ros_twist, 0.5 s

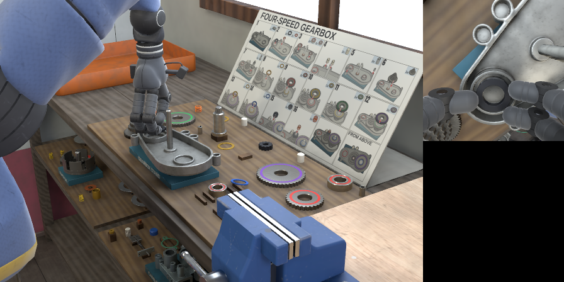R 614 -10 73, 1 0 -100, -92 -38 -1, 28, tips 0 -28 159, 15 25 161, -15 21 160. Base. Camera -299 -922 597, 71 58 -40, 62 -78 -2

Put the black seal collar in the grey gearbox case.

twist: {linear: {x: -0.004, y: 0.002, z: -0.007}, angular: {x: -0.01, y: 0.01, z: 0.00}}
gripper: {position: 0.013}
thumb: {thumb_x: 0.000, thumb_y: 0.000, thumb_z: 0.000}
index: {index_x: 0.000, index_y: 0.000, index_z: 0.000}
middle: {middle_x: 0.000, middle_y: 0.000, middle_z: 0.000}
cmd_vel: {linear: {x: 0.000, y: 0.000}, angular: {z: 0.000}}
